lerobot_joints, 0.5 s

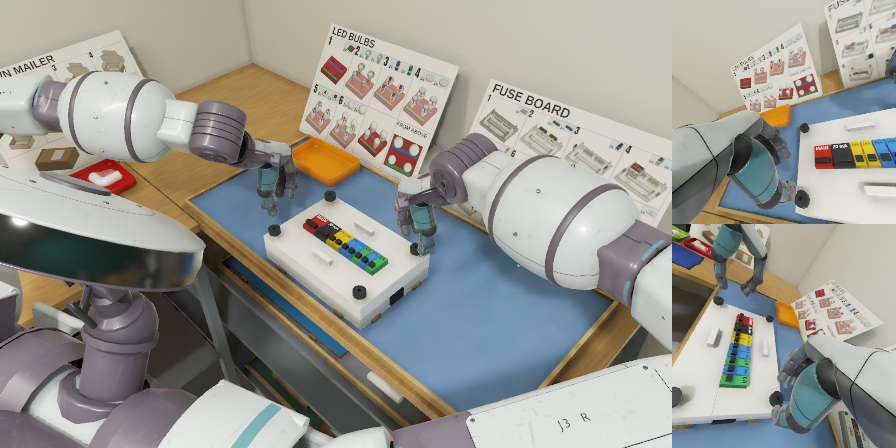R joints 148 57 -108 118 88 -50 20, 699 -141 122, 0 -1 -100, 72 69 -1, 38, tips 21 29 153, 33 87 154, 9 87 154. L joints 150 52 -105 129 66 -80 88, 669 143 143, 1 -1 -100, -99 -13 -1, 37, tips 21 -29 153, 33 -86 155, 9 -87 155. Torso joints 276. Camera -44 -398 824, 66 38 -65, 46 -89 -6
{"right_j1.pos": 147.7, "right_j2.pos": 56.9, "right_j3.pos": -108.0, "right_j4.pos": 118.2, "right_j5.pos": 88.0, "right_j6.pos": -49.9, "right_j7.pos": 20.3, "right_grip.pos": 32, "right_thumb_x.pos": 21.4, "right_thumb_y.pos": 28.8, "right_thumb_z.pos": 153.2, "right_index_x.pos": 33.4, "right_index_y.pos": 87.0, "right_index_z.pos": 154.4, "right_middle_x.pos": 9.4, "right_middle_y.pos": 87.0, "right_middle_z.pos": 153.9, "left_j1.pos": 149.7, "left_j2.pos": 51.9, "left_j3.pos": -105.2, "left_j4.pos": 129.2, "left_j5.pos": 65.6, "left_j6.pos": -79.8, "left_j7.pos": 88.2, "left_grip.pos": 31, "left_thumb_x.pos": 21.1, "left_thumb_y.pos": -29.4, "left_thumb_z.pos": 153.2, "left_index_x.pos": 33.3, "left_index_y.pos": -86.5, "left_index_z.pos": 154.6, "left_middle_x.pos": 8.9, "left_middle_y.pos": -86.8, "left_middle_z.pos": 154.6, "t1.pos": 276.5}

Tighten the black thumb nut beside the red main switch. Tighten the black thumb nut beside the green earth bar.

{"right_j1.pos": 139.2, "right_j2.pos": 54.0, "right_j3.pos": -99.4, "right_j4.pos": 105.7, "right_j5.pos": 119.7, "right_j6.pos": -58.8, "right_j7.pos": -38.7, "right_grip.pos": 31, "right_thumb_x.pos": 21.2, "right_thumb_y.pos": 29.0, "right_thumb_z.pos": 153.2, "right_index_x.pos": 33.4, "right_index_y.pos": 87.4, "right_index_z.pos": 154.3, "right_middle_x.pos": 9.4, "right_middle_y.pos": 86.9, "right_middle_z.pos": 153.8, "left_j1.pos": 149.2, "left_j2.pos": 42.9, "left_j3.pos": -106.1, "left_j4.pos": 130.1, "left_j5.pos": 71.1, "left_j6.pos": -99.9, "left_j7.pos": 122.2, "left_grip.pos": 31, "left_thumb_x.pos": 21.3, "left_thumb_y.pos": -30.0, "left_thumb_z.pos": 153.2, "left_index_x.pos": 33.3, "left_index_y.pos": -86.5, "left_index_z.pos": 154.5, "left_middle_x.pos": 8.9, "left_middle_y.pos": -86.8, "left_middle_z.pos": 154.6, "t1.pos": 276.3}
